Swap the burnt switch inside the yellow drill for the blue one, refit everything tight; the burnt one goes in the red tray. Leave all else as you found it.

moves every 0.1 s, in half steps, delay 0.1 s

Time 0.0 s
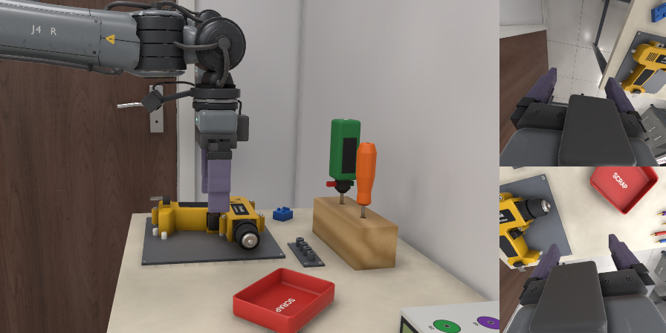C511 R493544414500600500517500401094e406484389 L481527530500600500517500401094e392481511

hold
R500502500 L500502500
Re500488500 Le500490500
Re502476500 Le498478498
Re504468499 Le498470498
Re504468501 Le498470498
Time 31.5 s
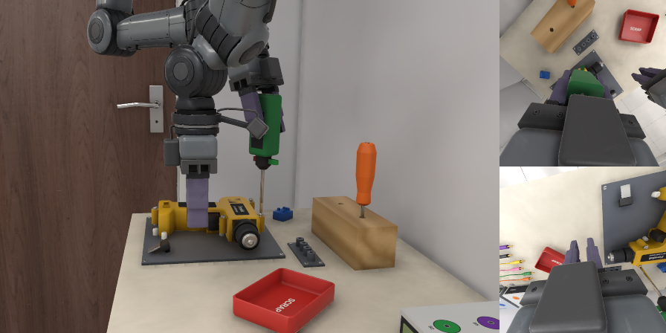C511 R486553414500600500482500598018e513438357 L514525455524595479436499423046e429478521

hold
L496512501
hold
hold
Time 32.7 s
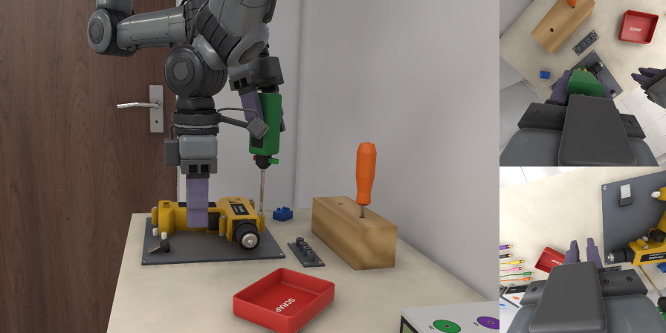C511 R486553414500600500482500598018e513438357 L514524455524595479436499423046e429478522

hold
hold
hold
hold
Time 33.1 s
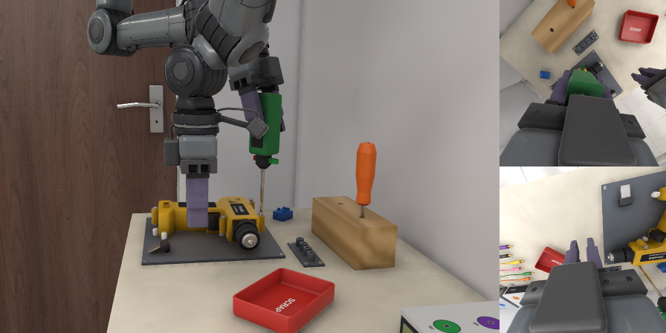C511 R486553414500600500482500598018e513438357 L514524455524595479436499423046e429478522

hold
hold
hold
hold
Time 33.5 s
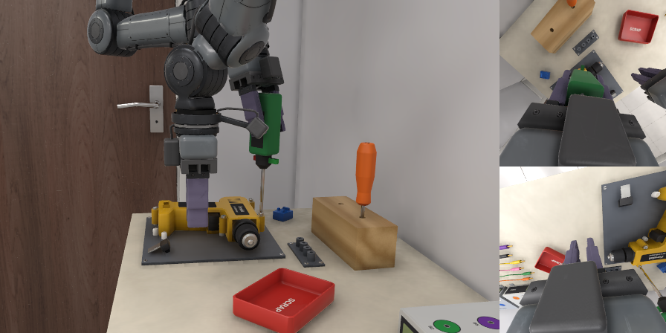C511 R486553414500600500482500598018e513438356 L514524455524595479436499423046e429478521

hold
hold
hold
hold
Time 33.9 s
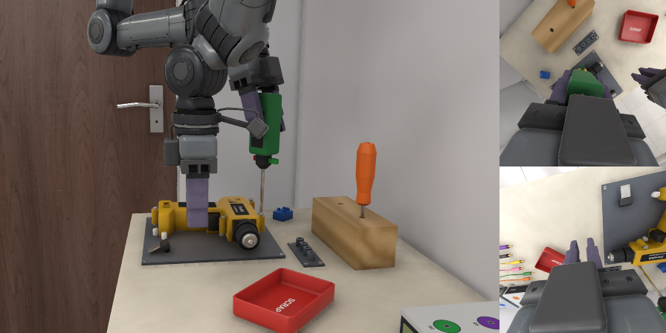C511 R486553414500600500482500598018e513438356 L514524455524595479436499423046e429478521

hold
hold
hold
hold
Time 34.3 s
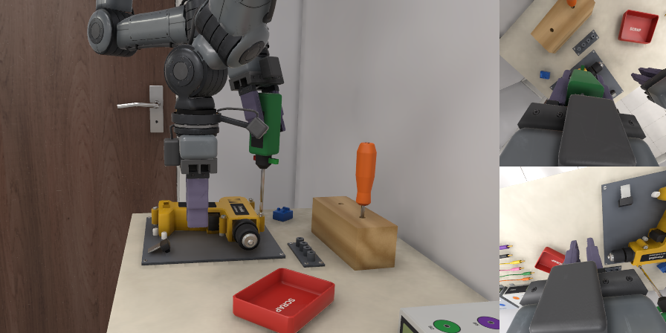C511 R486553414500600500482500598018e513438356 L514524455524595479436499423046e429478522

hold
hold
L496494501
L488478500
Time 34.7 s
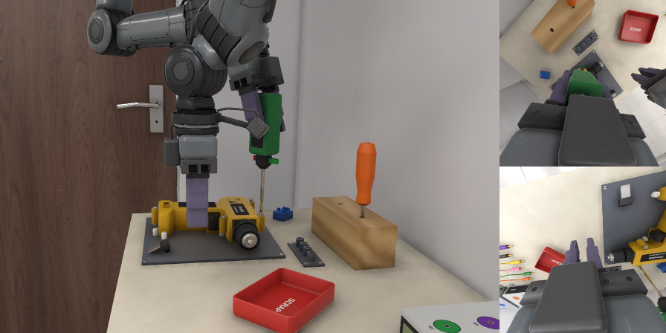C511 R486553414500600500482500598018e513438356 L514524455524595479436499423046e429478521

L461474494
L433484487
L425502486
L435510489
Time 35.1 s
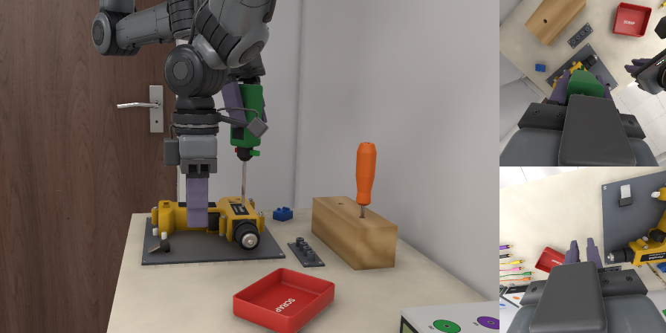C511 R486553414500600500482500598018e513438356 L503521453524595479436499423046e429478529

L462506492
hold
hold
hold
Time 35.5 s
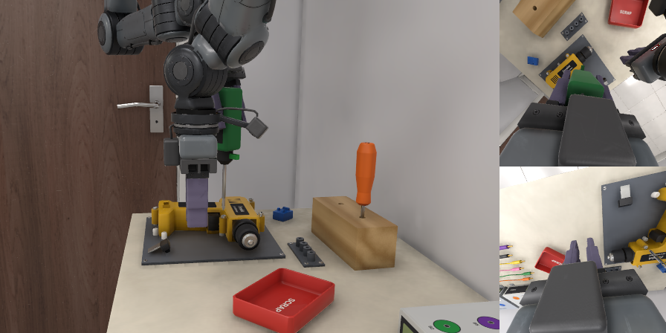C511 R486553414500600500482500598018e513438356 L497522452524595479436499423046e430477535

L500500500
hold
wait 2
L500504500
L498512500
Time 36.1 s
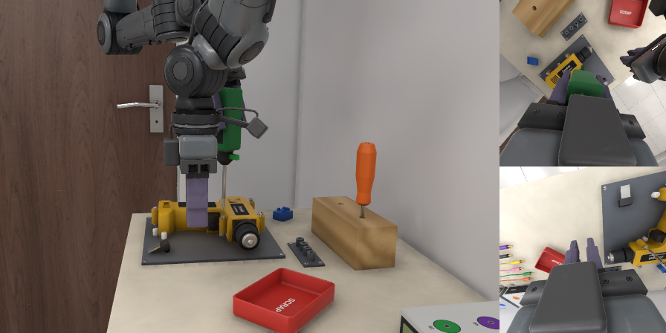C511 R486553414500600500482500598018e513438356 L497522452524595479436499423046e430477535

L498518500
L500520500
L500514500500502500500
hold
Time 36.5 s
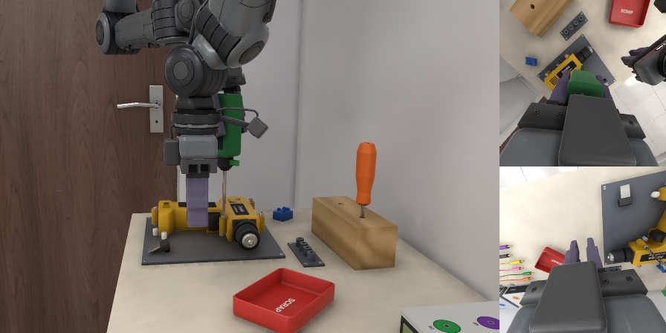C511 R487553415500600500482500598018e513438356 L497525451524595479436499423046e429477535

hold
hold
hold
hold
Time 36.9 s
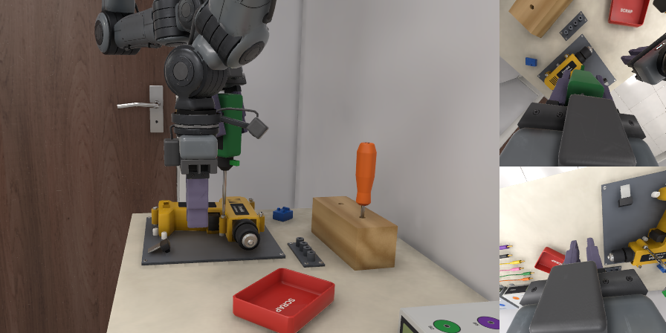C511 R486553414500600500482500598018e513438357 L497525451524595479435499424046e428477534

hold
hold
L498510502
hold
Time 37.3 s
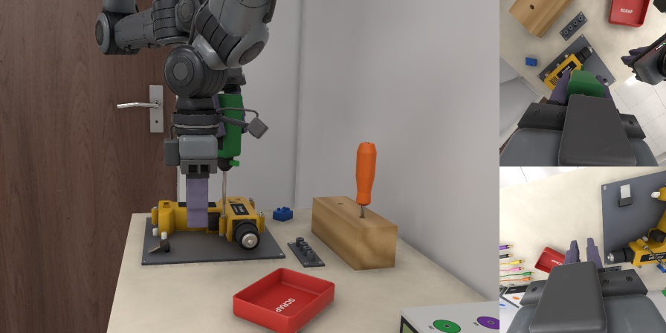C511 R486553414500600500482500598018e513438357 L497525451524595479435499424046e429477534

hold
hold
hold
hold
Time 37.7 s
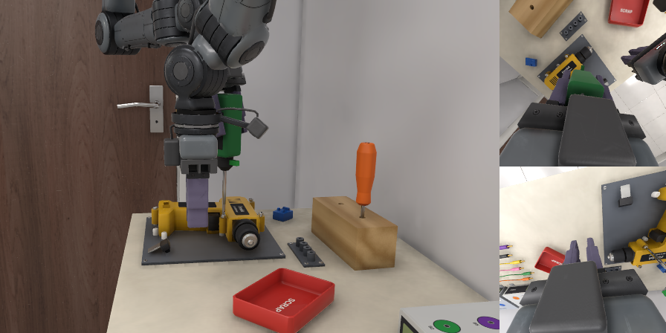C511 R486553414500600500482500598018e513438356 L497525452524595478435499424046e428477535

L498512500
hold
hold
hold
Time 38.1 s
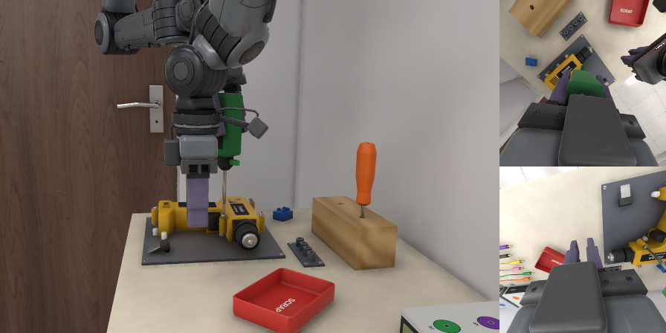C511 R486553414500600500482500598018e513438357 L497525451524595479435499424046e428477534

hold
hold
L498512502
hold
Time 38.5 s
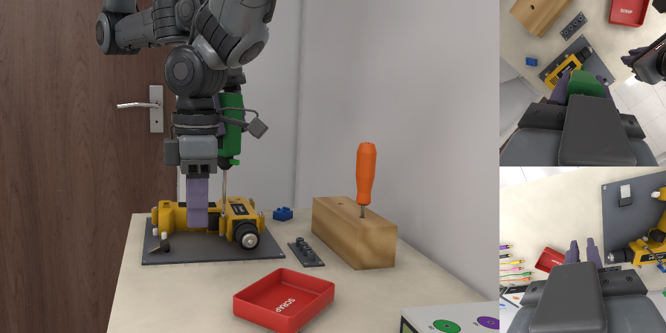C511 R486553414500600500482500598018e513438357 L497524451524595479435499424046e429477534

hold
hold
hold
hold
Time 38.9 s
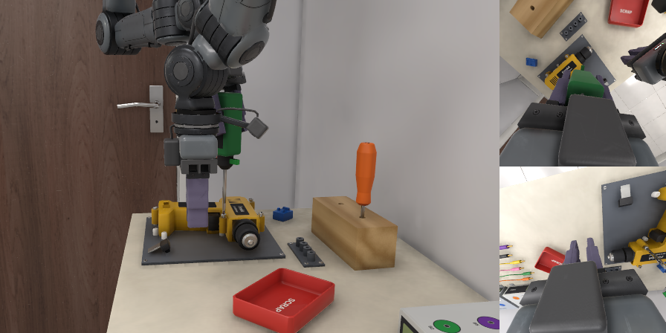C511 R487553414500600500482500598018e513438356 L497524451524595478435499424046e429477535

L498512500
hold
hold
hold
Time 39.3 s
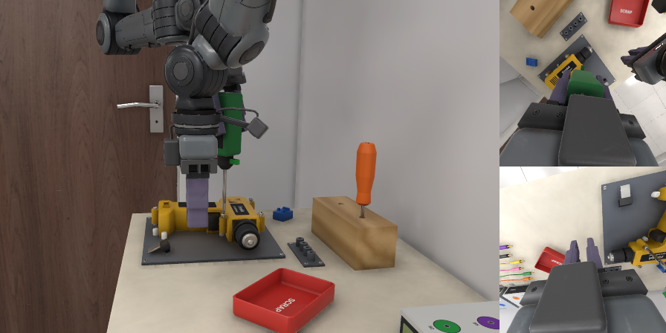C511 R487553414500600500482500598018e513438356 L497524451524595479435499424046e429477535

hold
hold
hold
hold
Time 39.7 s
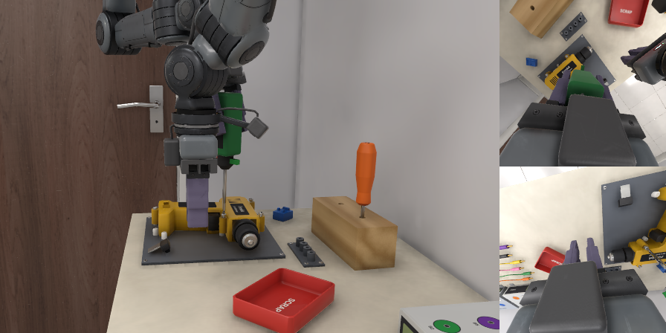C511 R487553414500600500482500598018e513438356 L497524451524595479435499424046e429477535

hold
hold
L498512502
hold
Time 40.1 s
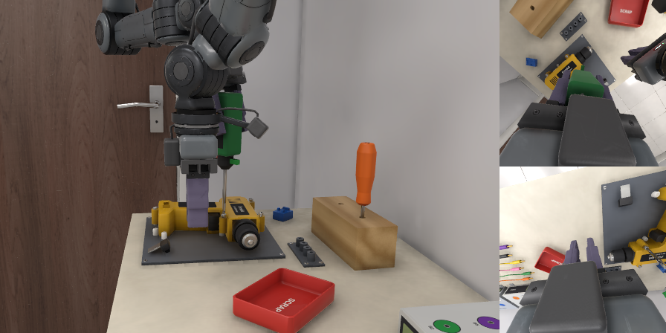C511 R486553414500600500482500598018e513438356 L497524451524595479435499424046e429477534

hold
hold
hold
L496494501
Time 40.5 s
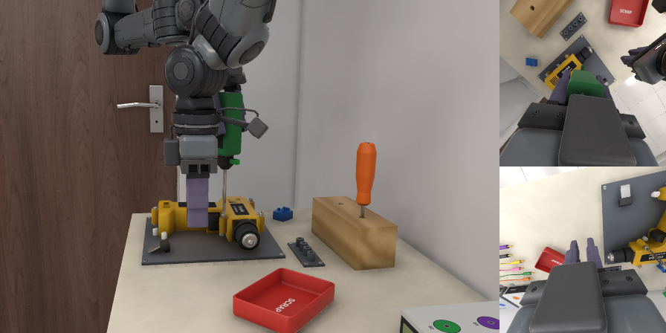C511 R486553414500600500482500598018e513438356 L497524451524595478435499424046e428477534

L490476504
L469466509500508500500
L444472517500518500500
L419486526500524500500
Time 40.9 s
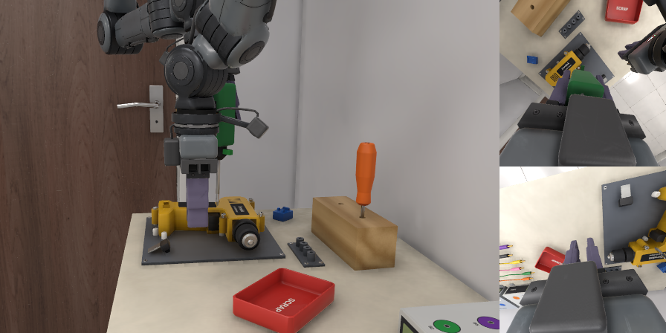C511 R487553414500600500482500598018e513438356 L492520453523595478432499427046e429477538

L408496530500526500500
L406498530500528500500
L409502527500528502500
L427512522500522502500
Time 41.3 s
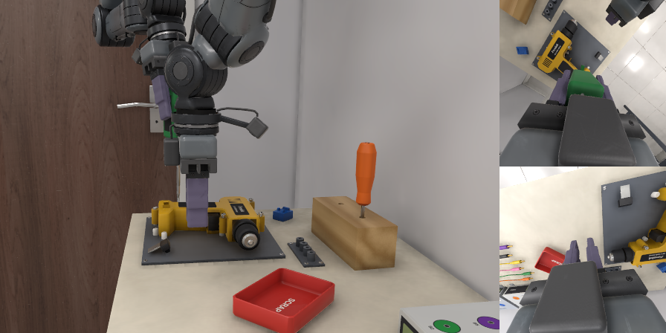C511 R486553414500600500482500598018e513438356 L472519459518595473419499442046e421471552

L448522515500516500500
L475516508
hold
hold
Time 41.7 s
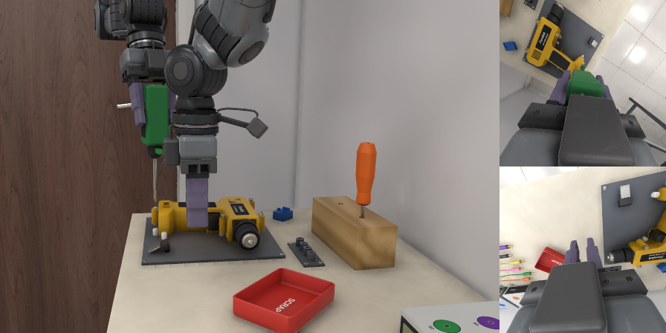C511 R486553414500600500482500598018e513438356 L463522462516595472413499450046e419467561

hold
L500500500
hold
hold
hold
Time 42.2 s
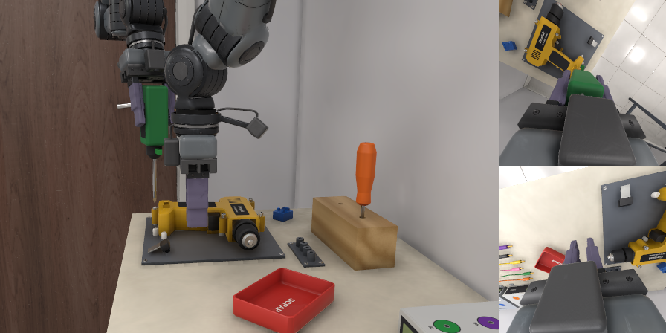C511 R486553414500600500482500598018e513438356 L463522462516595472414499450046e419467561

L500504502
L500512502e474500490
L500518500e471500487
L498520498e487500494
L502514502500500500500e498500500
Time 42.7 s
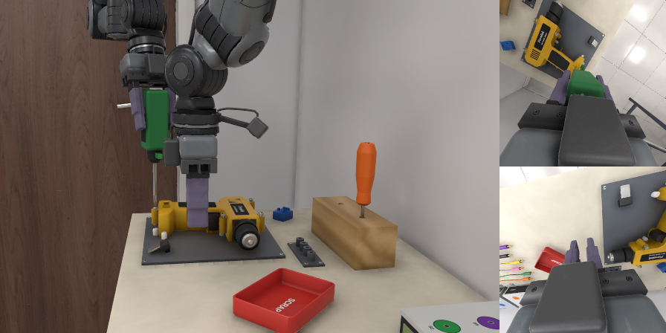C511 R486553414500600500482500598018e513438357 L463525462515595471414499450046e415467559

L498512502e492500499
Le500500502
hold
hold
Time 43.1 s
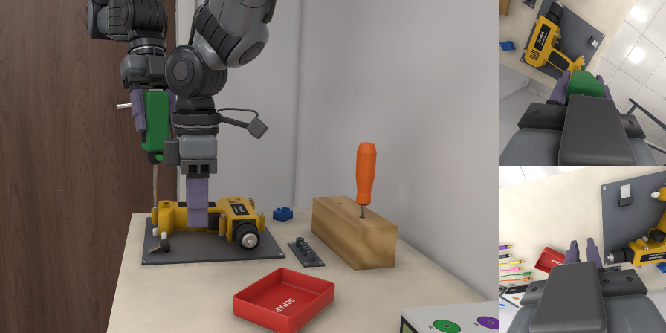C511 R486553415500600500482500598018e513438357 L463525462516594471414499450046e415467559

hold
hold
hold
hold
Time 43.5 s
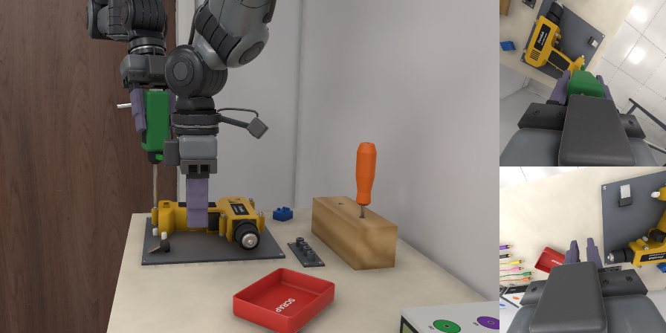C511 R486553414500600500482500598018e513438357 L463525462516594471414499450046e415467559

L498512500
hold
hold
hold
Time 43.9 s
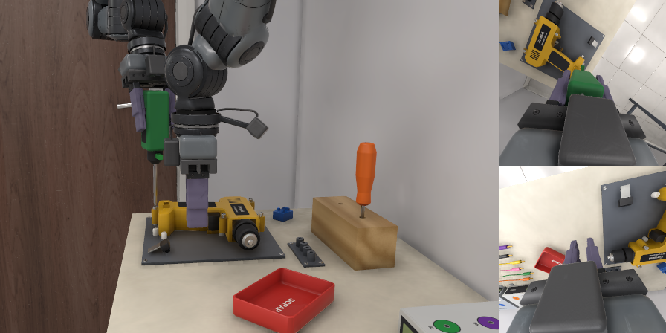C511 R486553414500600500482500598018e513438357 L463525462515595471413499450046e415467559

R500500500
hold
hold
hold
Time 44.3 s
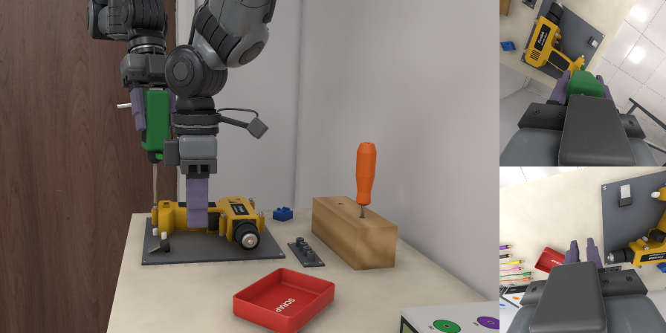C511 R487553414500600500482500598018e513438357 L463524462515595471413499450046e414467558

hold
L498514500
hold
hold
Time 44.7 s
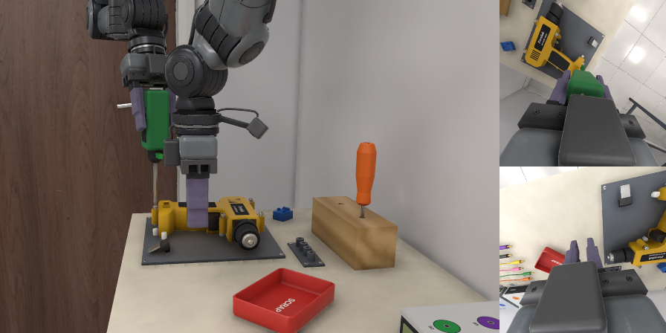C511 R486553415500600500482500598018e513438357 L463524462515595471414499450046e414467558

hold
L496514501
L498512502
hold
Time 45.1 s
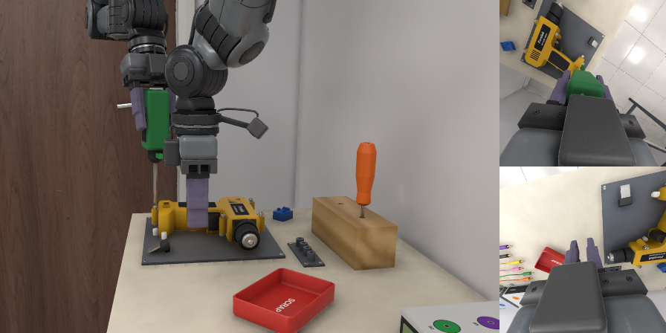C511 R486553415500600500482500598018e513438357 L463524462515595471414499450046e415467558

L498512500
hold
hold
hold
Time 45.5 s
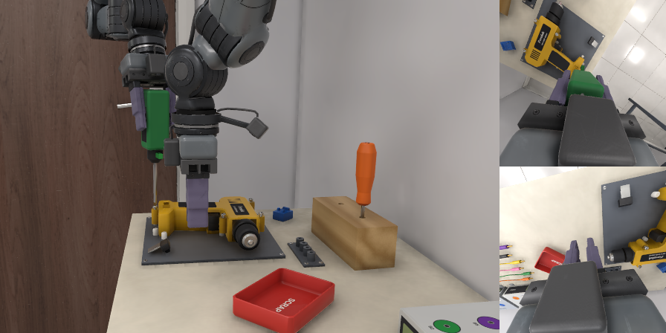C511 R486553414500600500482500598018e513438357 L463524462516595471414499450046e416467559

Le511500506
Le512500508
Le538500520
Le538498518
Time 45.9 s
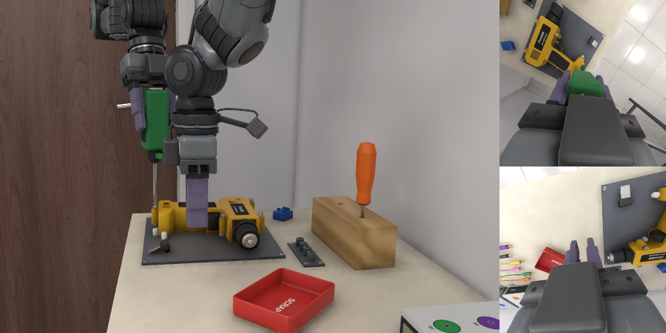C511 R486553414500600500482500598018e513438356 L463524462515595471413499450046e417467560

Le546496519
L498510500e541496515
L498492502e524498510
L499470504
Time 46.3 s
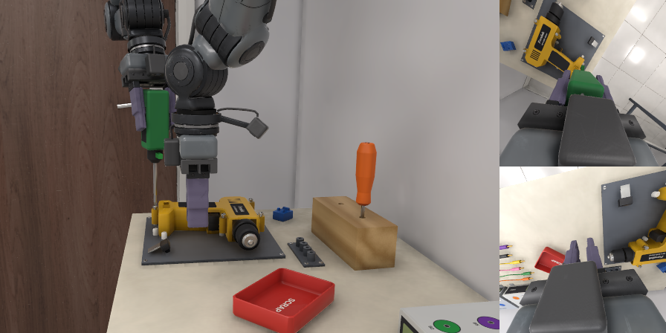C511 R487553415500600500482500598018e513438357 L463524462516595471414499450046e426467563

L503456516500496500500
R497500505 L510458533500492500500
R483502531 L520474559500488500500
R464502563 L523490579500484500500e386466497
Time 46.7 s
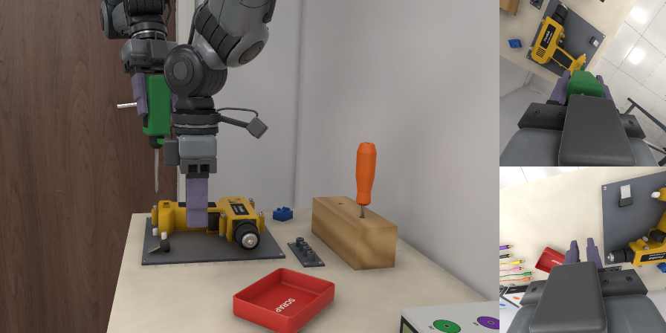C511 R486553415500600500482500598018e513438357 L464517466516595472415499447046e420465565

R455502581 L526498593500480500500e396466487
R457500582 L530498596500480500500e421476477
R457500580 L531498598502480500500e441484473
R455500583 L527500599502480500500e465488486
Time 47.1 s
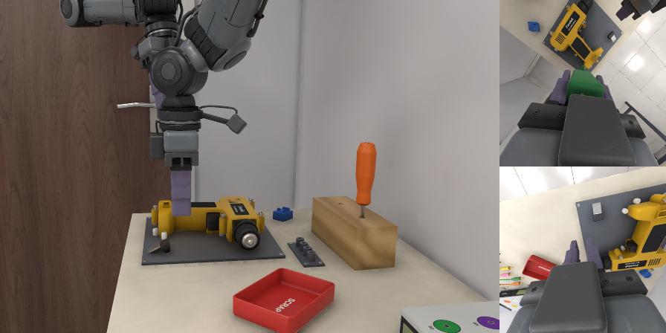C511 R478553430500600500482500598018e513448370 L470516484520594473423498436046e398459562

R453500585 L527500601502478500500
R455500585 L529500599502478500500
R455500585e470540586 L520500570500486500500
R453502583e468534587 L509500529
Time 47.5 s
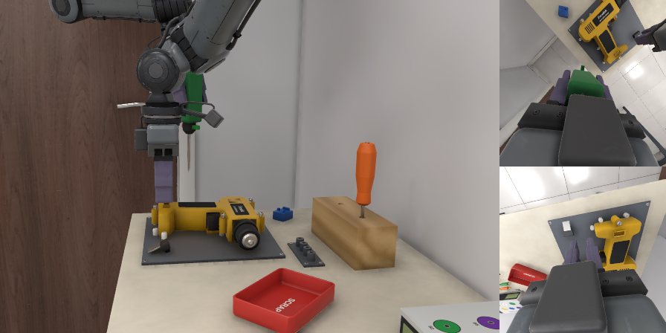C511 R468553449500600500482500598018e508459387 L476516506524594478434499425046e393455564

R463516567 L503498504
R475536545
R488532522 L502498498500500500500
R495514509
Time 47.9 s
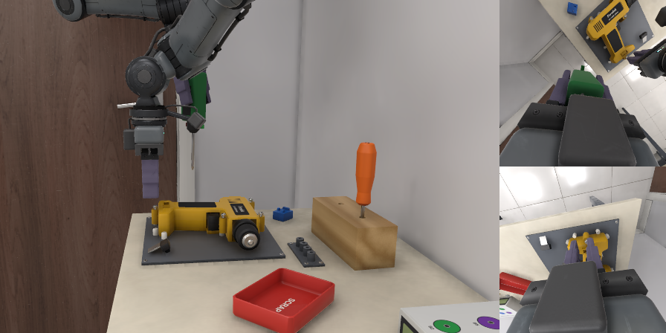C511 R460557463500600500482501598018e501464403 L477516510524595478436499423046e394454566

hold
hold
hold
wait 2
R502514498500502502500
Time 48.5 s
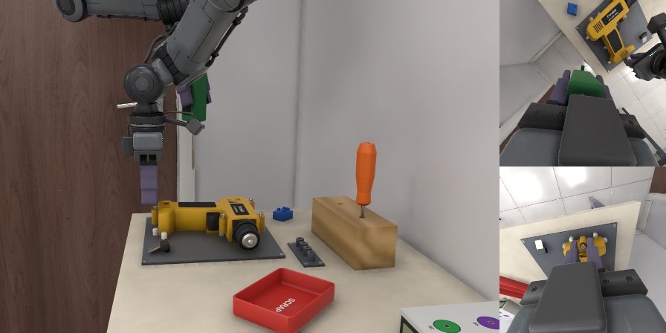C511 R459559464500600500482500598018e501465404 L477516510524595478436499423046e395454566

R502526498500502502482
R502520498
hold
hold
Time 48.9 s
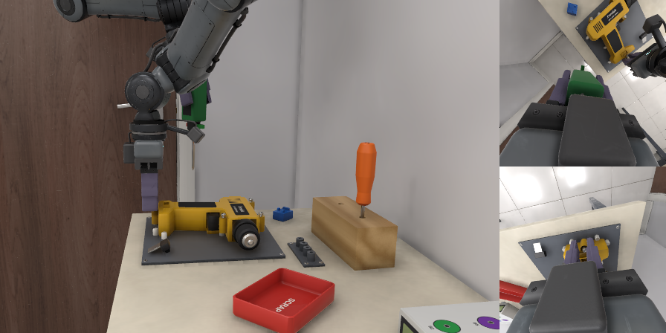C511 R459563464500600500483500599018e501465404 L477516510524595478436499423046e395454566

hold
hold
hold
R500492500
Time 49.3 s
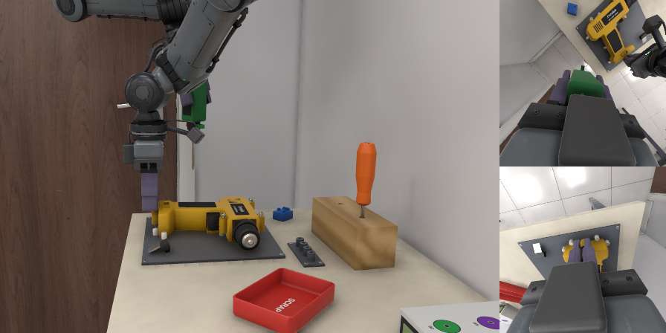C511 R459563464500600500483500599008e501465404 L477516510524595478436499423046e395454566

R500484500
hold
hold
R500500500
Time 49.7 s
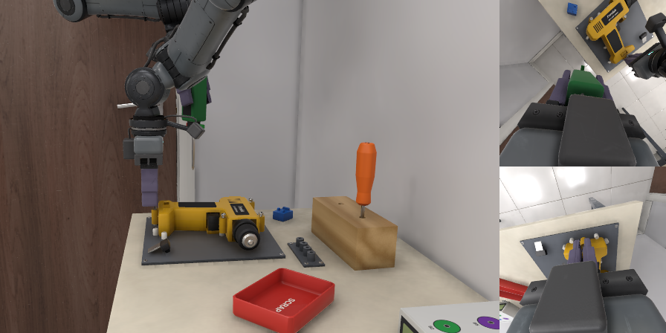C511 R459560464500600500483500599008e501465404 L477516510524595478436499423046e395454566

hold
R500498500
R500488500
R500476500
R502470500
R508470499500504500500
